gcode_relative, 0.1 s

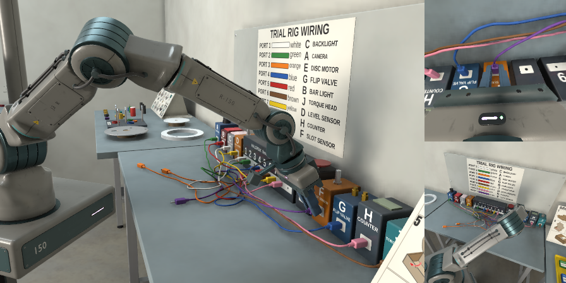R 720 183 894, 38 31 -87, -62 79 1, 15. Base. Camera 770 -616 1237, -33 91 -24, 94 34 0

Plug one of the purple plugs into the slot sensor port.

G91 G1 X-1.0 Y-0.3 Z0.0 A0.0 B0.0 C0.0 S0.0
